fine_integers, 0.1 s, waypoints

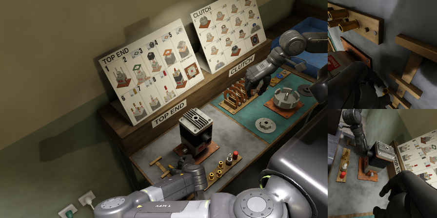R 341 -232 1091, 0 0 -100, 49 87 0, 13, tips 16 27 124, 16 66 126, 6 44 74, -10 40 66, -21 39 59. L 403 146 878, 79 34 -50, -5 87 50, 1, tips 15 -35 124, 16 -58 125, 7 -44 69, -10 -40 61, -21 -39 55. Base. Camera -42 435 1787, 58 -37 -72, -62 -78 -10
34060,-23209,109060,-7880,-30397,7,1264,1563,2740,12440,1554,6646,12576,618,4363,7437,-993,4021,6592,-2100,3878,5949,40320,14599,87785,2299,21475,6031,131,1519,-3456,12403,1600,-5750,12533,676,-4425,6886,-978,-4003,6111,-2070,-3930,5530,0,0,0

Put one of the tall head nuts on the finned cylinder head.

34070,-23128,109075,-7883,-30406,-5,1209,1538,2675,12409,1546,6620,12574,603,4375,7518,-998,4027,6611,-2067,3877,5942,40298,14809,89034,2269,21515,6050,0,1631,-4700,12014,1794,-4544,12117,677,-4427,6545,-981,-4011,5852,-2074,-3953,5290,6,18,0
